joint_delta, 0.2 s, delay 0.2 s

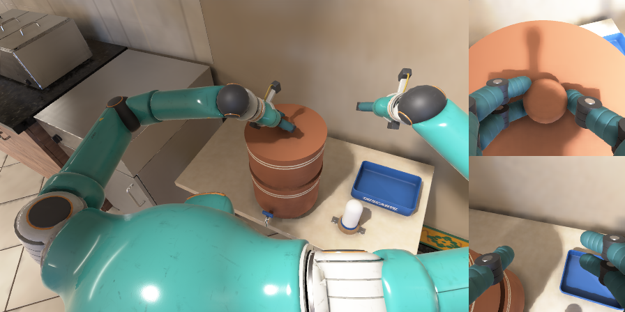R joints 35 80 -5 123 62 -71 138, 520 -348 414, 74 7 -67, 1 -100 -10, 60, tips 0 -39 146, 12 38 147, -12 38 147. L joints 92 32 -62 109 -127 77 -32, 490 -107 381, 54 -41 -74, -61 -79 -1, 27, tips 0 23 145, 12 -22 146, -12 -22 145. Torso joints 472. Base. Camera -101 -178 932, 61 25 -75, 22 -96 -14

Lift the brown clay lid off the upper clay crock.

R499500500501499500501501t500500500i500500500m500500500 L524521527496544520487485t500469484i500525490m500522493 B500500500
